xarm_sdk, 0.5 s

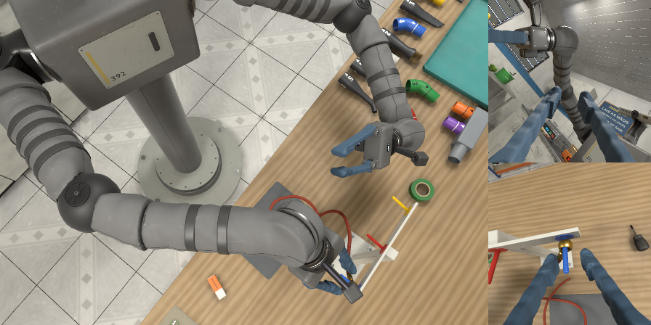R 727 141 242, 46 28 -84, 37 -92 -10, 34. L 537 257 305, -1 -86 51, -70 37 61, 26. Camera 635 -16 1025, -26 14 -96, 51 86 -2
right.set_servo_cartesian([726.9, 141.0, 242.0, -173.0, -31.7, 18.4])
right.set_gripper_position(231)
left.set_servo_cartesian([536.6, 256.5, 305.1, 50.4, -37.1, 26.1])
left.set_gripper_position(182)

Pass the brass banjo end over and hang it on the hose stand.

right.set_servo_cartesian([695.1, 127.6, 255.3, -173.1, -31.7, 18.4])
left.set_servo_cartesian([536.7, 256.4, 304.9, 50.4, -37.1, 26.1])
